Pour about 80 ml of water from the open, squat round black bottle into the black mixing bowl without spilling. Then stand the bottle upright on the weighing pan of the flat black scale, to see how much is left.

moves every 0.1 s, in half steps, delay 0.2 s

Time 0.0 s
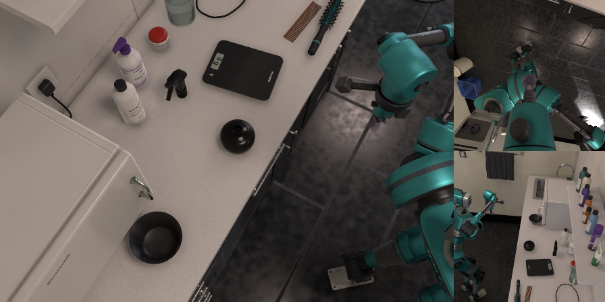C566 R566709354494600495506506600040e620695392

hold
R498502504
R491508516501496503500
R478518539501488507500e495522522
R464534561504480511500e492534534
R452550579508472512500e484548545
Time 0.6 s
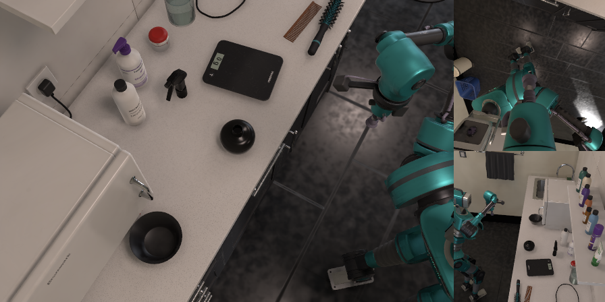C566 R563711358492600495501505600040e620697395

R437568592511464514500e477562551
R426586598518456514500
R418602595525448513500
R412614584531440509500e447588544
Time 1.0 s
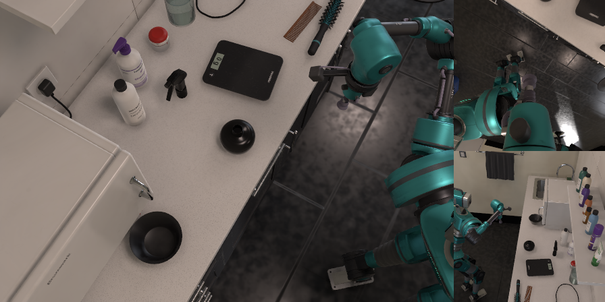C566 R552723375484599498479498598040e617707403

R406620568537434505500e434590536
R400620548543428502500e430582526
R401612526547426499500e422578513
R405598508548428500500e424570503
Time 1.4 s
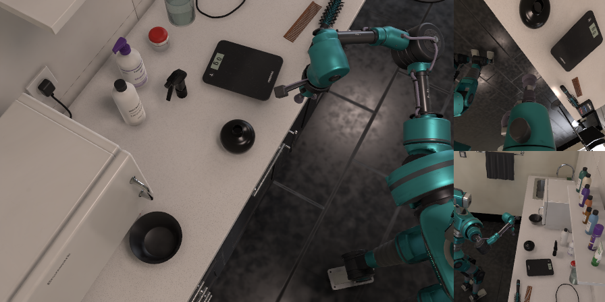C566 R529752393475596514432472568040e601730414

R411578493548430500500e428554494
R422560483545438498500e434544490
R435544478538450499500
R452530481530462500500
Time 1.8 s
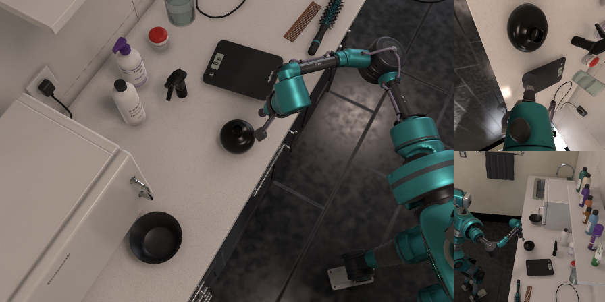C566 R510770392465588531409459513040e584744413

R471516487520476500500
R488506492509490500500
hold
hold
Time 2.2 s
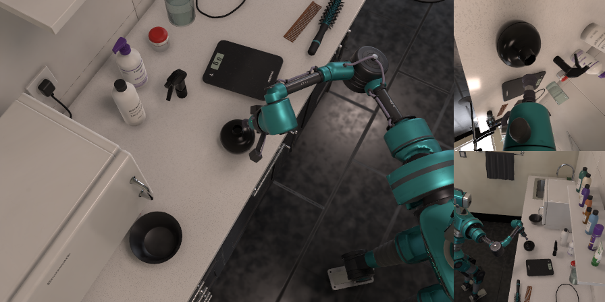C566 R502774389459583537409460489040e579747411

R501504498497500497500
R502508495492500492500
R504514491488500488500
R503520488485500485500
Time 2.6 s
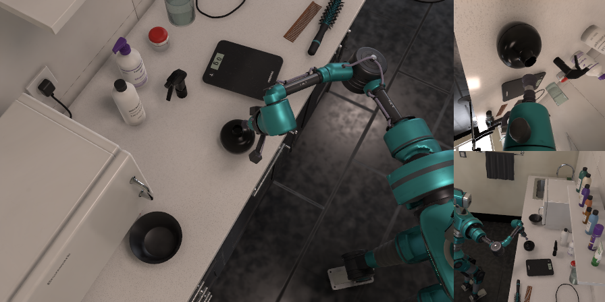C566 R503775388461585535408462489040e578748411

R505526485483500479500
R505528483481500478500
R503532488482500481500
R500538491485500485500
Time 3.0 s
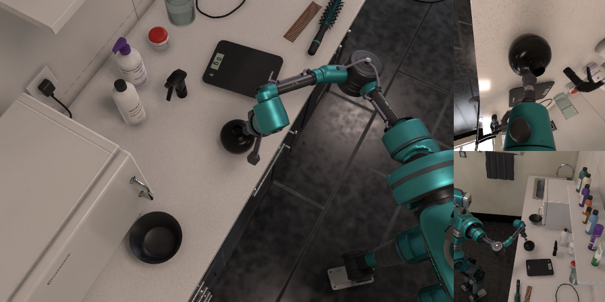C566 R504781385474594524403475493040e575750410

R497536497491500490500
R497530503497500497500
R497520503
R497512503500500500460
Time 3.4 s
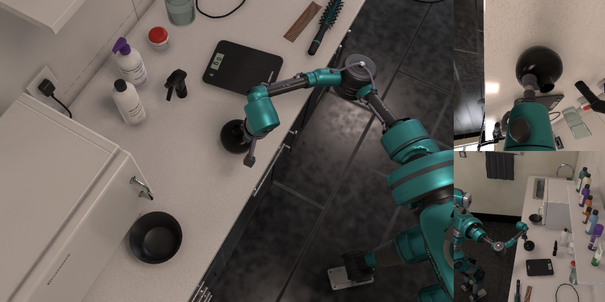C566 R503788384482597517402482495040e573752409

R497508501
R499506502
hold
hold
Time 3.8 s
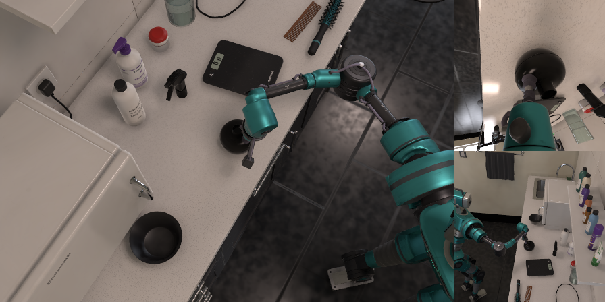C566 R503790385482597517402482495000e573753409

hold
R500494500
R500484500
R498464499
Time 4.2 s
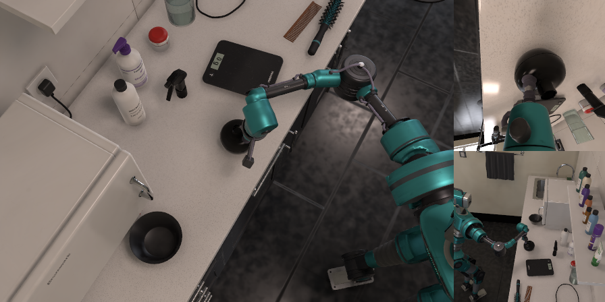C566 R503790385482597517402483495000e573753409

R500450496499502502500
R503440479497506503500
R503438458492510503500
R502458431487516505500
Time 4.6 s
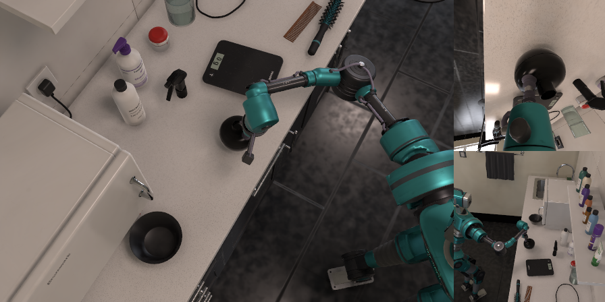C566 R503780383481597515402481497000e571752408

R504478408482522507500
R505488399479526508500
R501490400479526508500
R493490403479526508500
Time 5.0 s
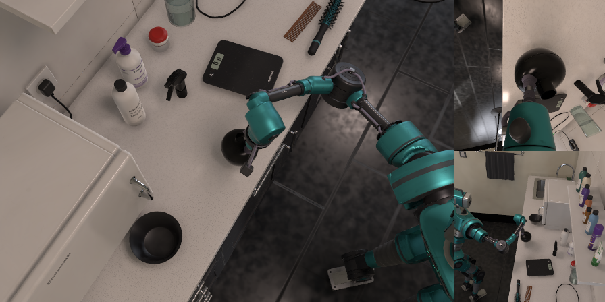C566 R504774364478597506404478516000e563756403

R485490410479526508500
R481492415476526509500
R477492418476526509500
R471490422479526508500
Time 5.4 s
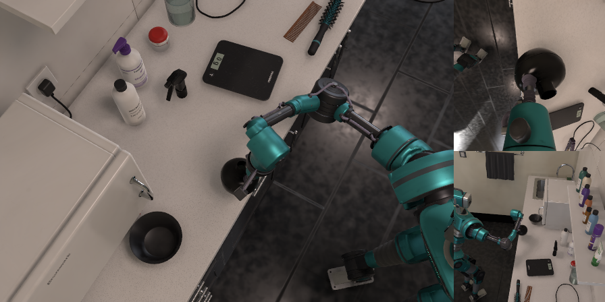C566 R501772343473596494411477539000e553760394

R463490426479526508500
R457490435478526510500
R452490439478526510500
R447490442479526508500
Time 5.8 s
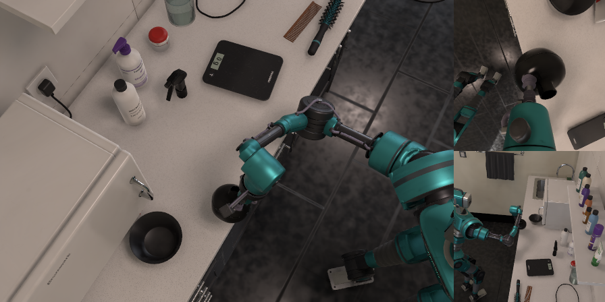C566 R493770327465592484422480560000e544763384

R441490445479526508500
R433490453478526510500
R426490460478528510500
R420490464478528510500
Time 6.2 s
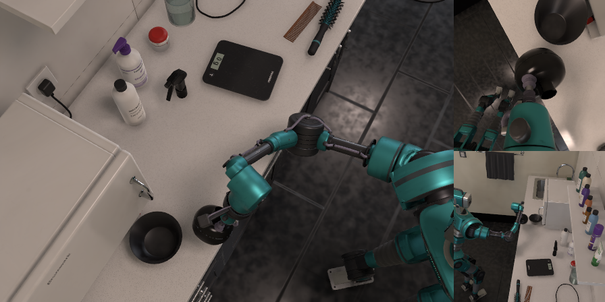C566 R480768315456587477437488577000e538764372

R417490465478526510500
R411490474478526510500
R406490480478526510500
R406492485481526509500
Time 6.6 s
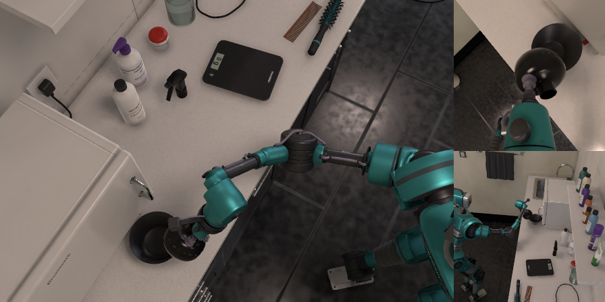C566 R464766307447580473452498588000e534763364

R413490490483522508500
R429490492486518507500
R445494495490514507500
R464496497493510506500
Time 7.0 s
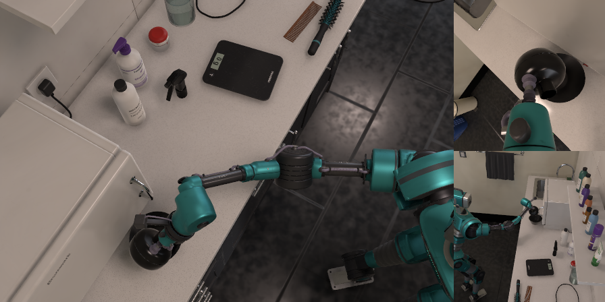C566 R444765304438573472468510594000e530757350

R478496499497506503500
hold
hold
R499500502
